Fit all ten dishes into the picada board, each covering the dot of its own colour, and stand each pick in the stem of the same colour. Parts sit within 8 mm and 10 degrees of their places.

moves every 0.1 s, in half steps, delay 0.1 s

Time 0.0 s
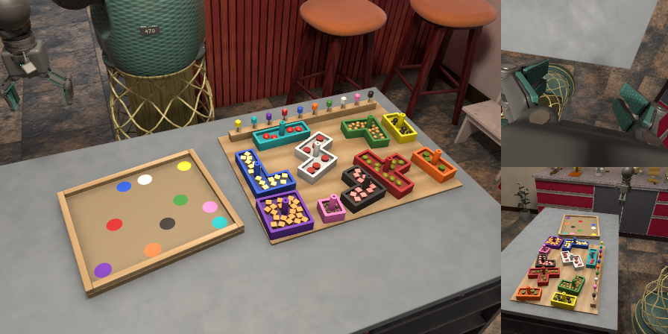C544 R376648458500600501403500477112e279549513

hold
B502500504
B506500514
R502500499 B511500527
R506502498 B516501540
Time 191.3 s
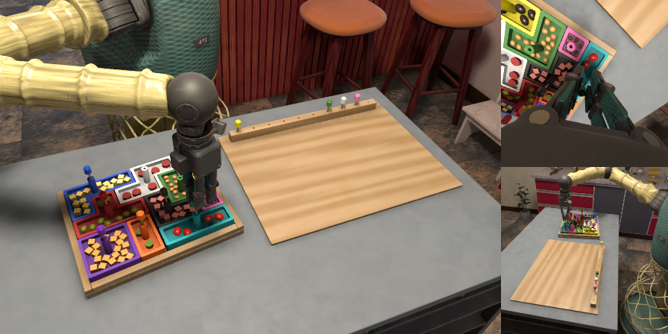C544 R477658394499600501568501427014e359597411

R501508502
R501506502
hold
hold
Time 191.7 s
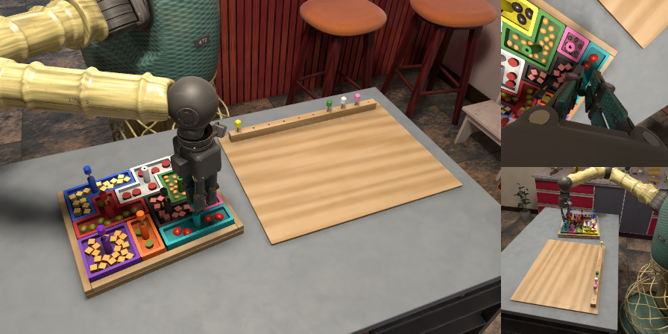C544 R477660394499600501568501427014e359597411

hold
R501500502500500500518
hold
hold
hold
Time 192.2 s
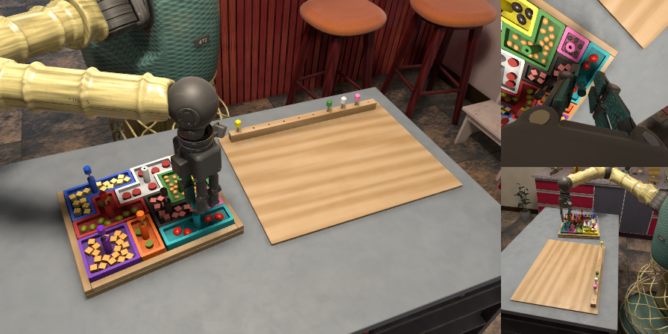C544 R477660394499600501568501427032e359597410

hold
hold
R500486500
R503472503
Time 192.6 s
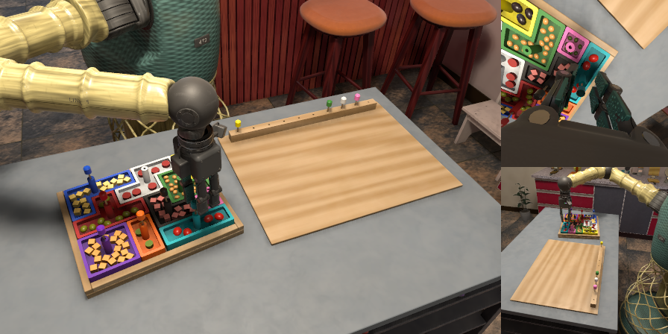C544 R477660394499600501568501427032e359597410

R518462523
R536460546500498500500e530480494
R559468571500492500500e550472491
R575478591500486500500e571464489
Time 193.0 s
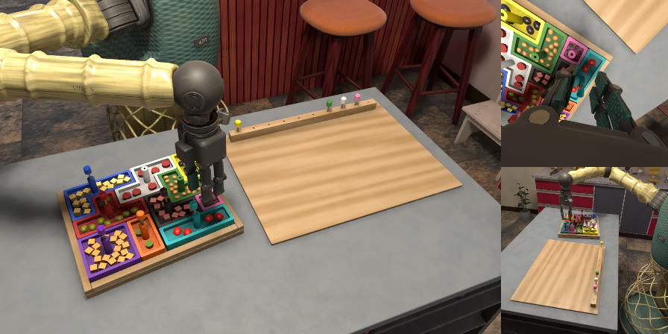C544 R480653399499600501568501427032e362594410

R585486604500480500500e582462489
R588490607502476499500e589464490
R588494607502472499500e596466492
R586498608501472497500e597468496
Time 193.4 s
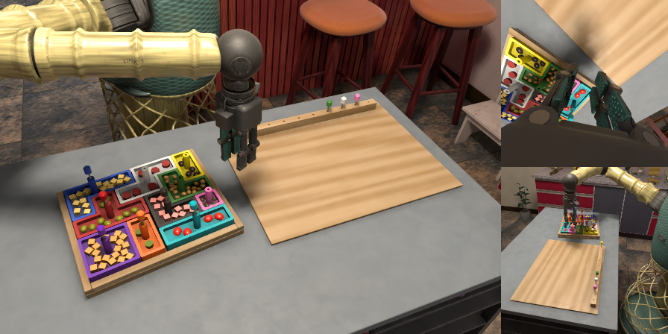C544 R497649419499600501578501437032e379586408

R586500608501472497500e603470500
R586500608504472499500e607472504
R588500607504470499500e613476509
R588500607501470497500e616480514
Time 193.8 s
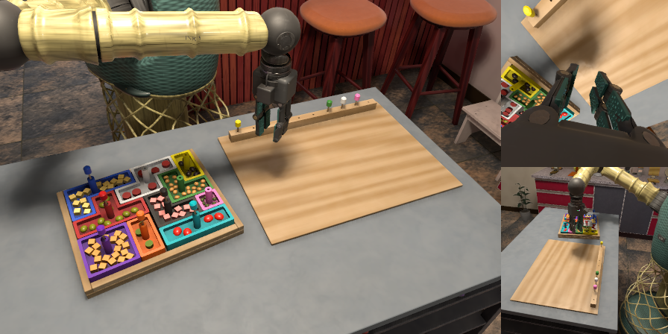C544 R515649442499600502589501455032e401579408

R587500610501470497500e618482520
R586502608504472499500e617486524
R588500607504472499500e620488530
R588502607501472497500e620492536
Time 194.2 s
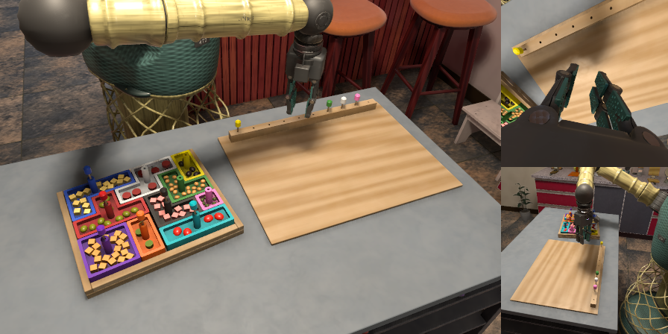C544 R534649465499600503597501475032e427575413

R588504607501472497500e618498541
R586510608504472499500e617504546
R584518602504476499500e613508550
R576528594501482497500e604512551
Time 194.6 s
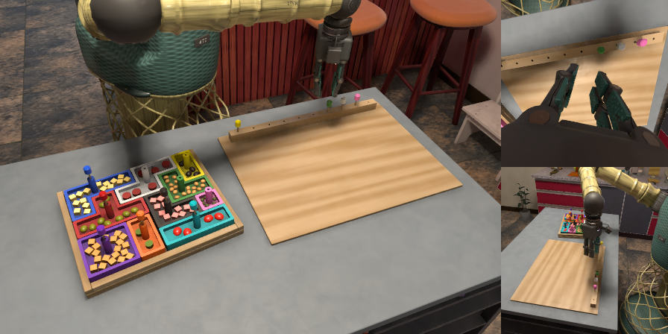C544 R552650488499600504600501495032e453574422

R563538578501488497500e589520544
R546544557e566524532
R528544532501498497500e539522517
R514534514e520518507
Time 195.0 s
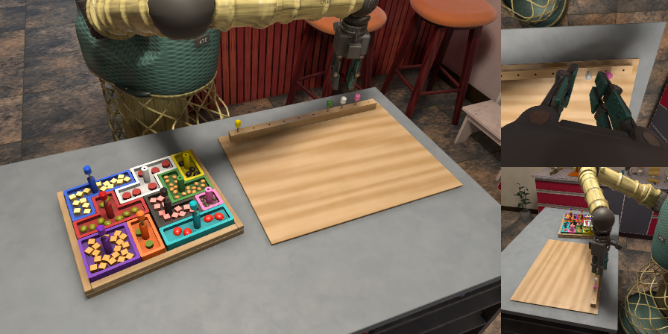C544 R565658505499600504600501505032e472577431

R503520503e506514500
R500510500
hold
hold
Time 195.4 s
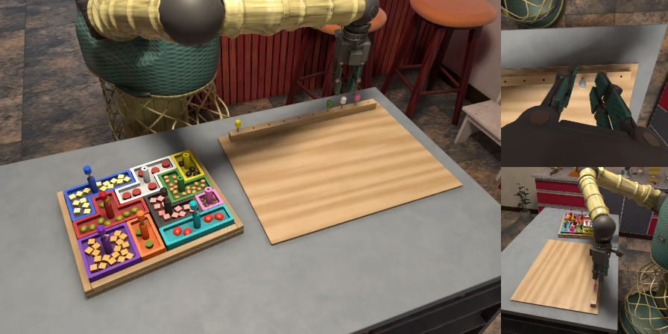C544 R567663506500600504600500505032e475580432

hold
R500510500
R500520500
R503528501498500501500
R503530501
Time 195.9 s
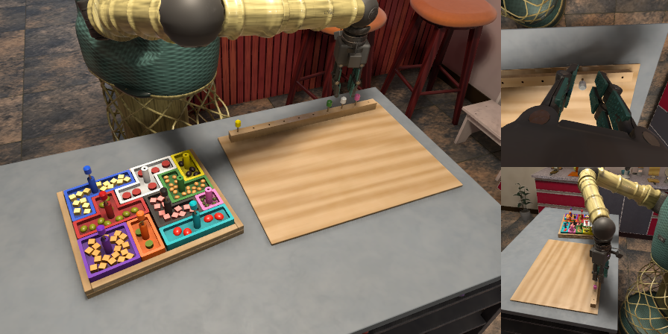C544 R567665506500600504600500505032e475581432

R501522502
R500510500
hold
hold
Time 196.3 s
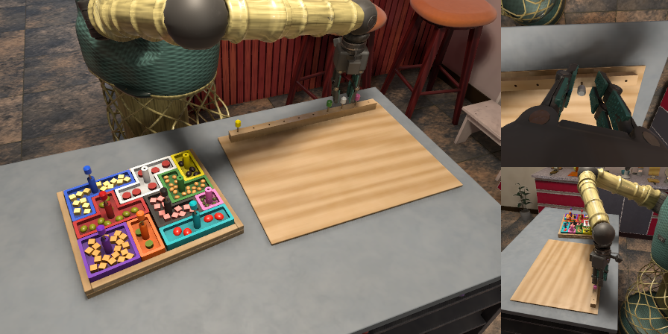C544 R567670506499600504600500505032e476582433

R500500500500500500474
hold
hold
hold
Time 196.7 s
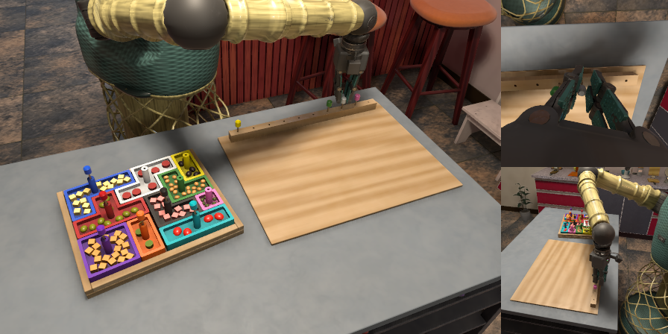C544 R567670506500600504600500505014e476582433

hold
hold
R500486500e496502495
R500470500
R500446500
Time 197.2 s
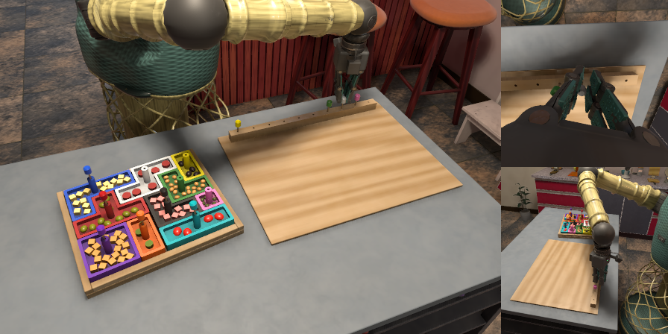C544 R567669506500600504600500505014e476582432

R496428500e484466504
R481426490e469466493
R462438476500502500500e454470482
R434450458501504502500e426474465
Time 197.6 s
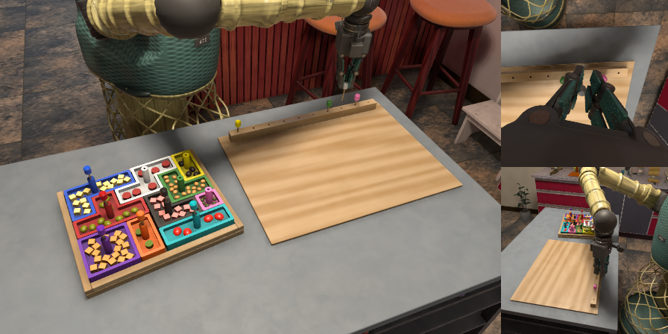C544 R566655506500600503600500505014e472576432

R409462444501508502500e402480453
R393476433498512501500e384486447
R386484429498514501500e376492448
R385494428499516503500e371498452
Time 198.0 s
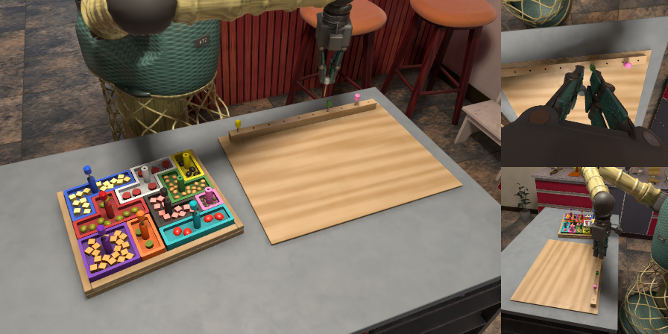C544 R548647494501600503600500499014e452571423

R385498428499518503500e369504458
R385500428499518503500e365510464
R382500426499516503500e361516470
R382500426499516503500e357524475
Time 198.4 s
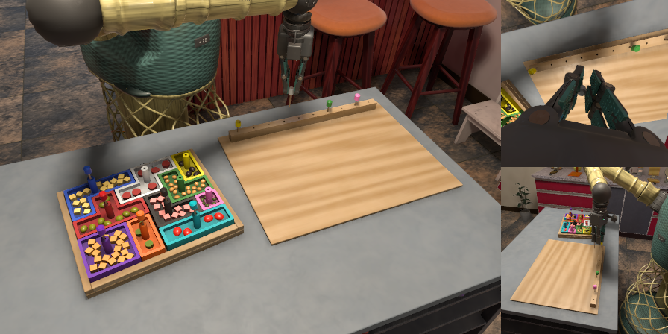C544 R524646479501600503599500487014e423572413

R385500428499518503500e356528484
R386502429497518503500e354536490
R383500428497518503500e350544497
R382500426497518503500e350550506
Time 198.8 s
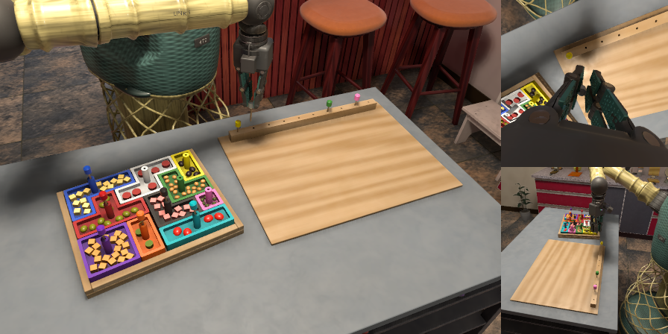C544 R499646464501600502597500475014e392578409

R385500428499516503500e353556516
R385502428499516503500e356566523
R385502428497518503500e359572530
R383506428497516503500e365580539
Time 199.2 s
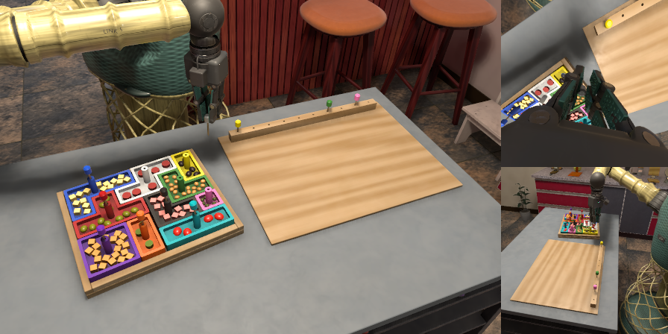C544 R474646448501600502593500463014e359591412

R386508431497512503500e378584545
R400512439
R420516450499504503500
R448518467
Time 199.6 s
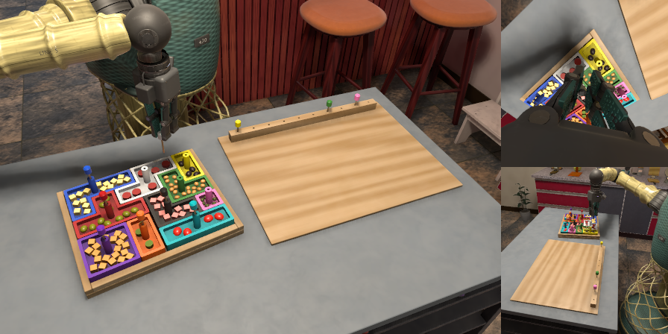C544 R451648434500600501589500455014e333609421

R470518480
R487512490
R497506497
hold
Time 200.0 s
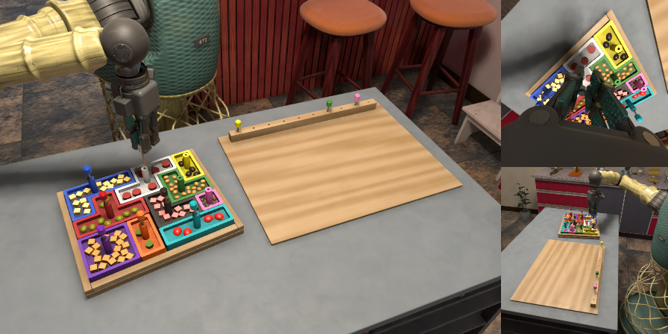C544 R443651429500600501589501454014e325616425

hold
R501500502
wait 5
R500500500
R500504500497500497500
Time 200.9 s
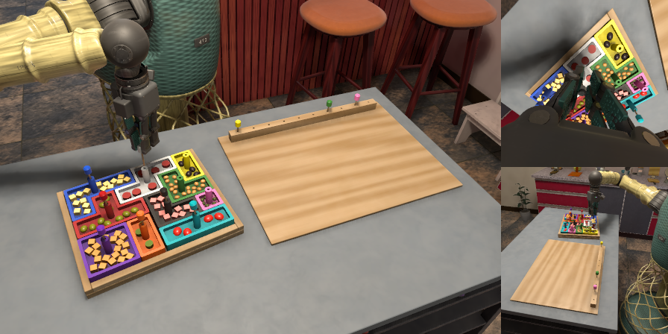C544 R443651429500600500589501454014e325616425

R500506500
R498508501
R500510500
R501510502
